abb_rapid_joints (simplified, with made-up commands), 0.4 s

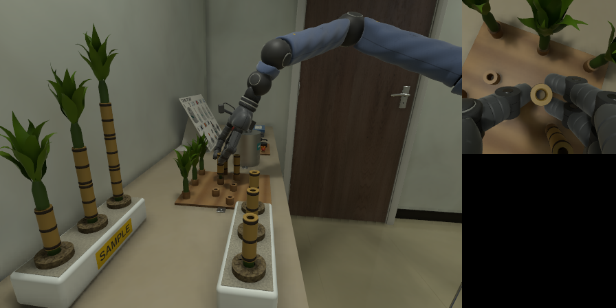R joints 121 33 -125 97 -50 4 -134, 944 -168 105, 43 14 -89, 32 -95 1, 12, tips 0 -19 176, 15 15 178, -15 17 178. Torso joints 463. Base. Camera 796 566 344, 15 -94 -29, -99 -16 1
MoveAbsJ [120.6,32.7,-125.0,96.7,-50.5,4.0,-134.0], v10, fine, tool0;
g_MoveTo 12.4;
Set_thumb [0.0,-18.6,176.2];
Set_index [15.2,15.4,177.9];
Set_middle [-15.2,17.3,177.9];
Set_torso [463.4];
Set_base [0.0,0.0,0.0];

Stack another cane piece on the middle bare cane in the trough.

MoveAbsJ [124.9,30.7,-122.5,97.1,-54.5,8.3,-130.9], v300, fine, tool0;
g_MoveTo 0.0;
Set_thumb [0.0,-12.6,174.3];
Set_index [15.2,10.8,176.7];
Set_middle [-15.2,12.3,176.0];
Set_torso [465.4];
